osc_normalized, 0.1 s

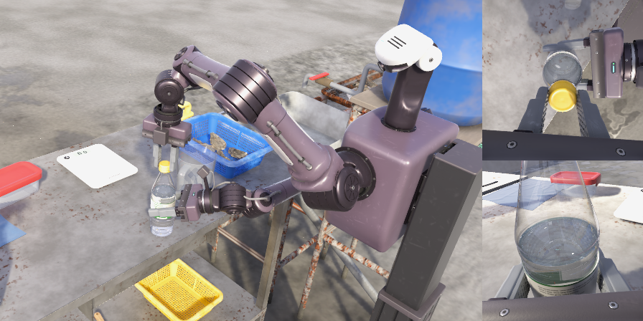R 499 333 84, 77 58 -27, 60 -80 0, 60. L 484 323 216, 0 0 -100, -91 -41 0, 31. Camera -307 1038 873, 53 -68 -51, -74 -66 12

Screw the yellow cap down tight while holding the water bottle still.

[0.000, 0.000, 0.000, 0.000, 0.000, 0.000, 0.00, -0.002, 0.000, -0.001, -0.007, 0.008, -0.122, 0.54]
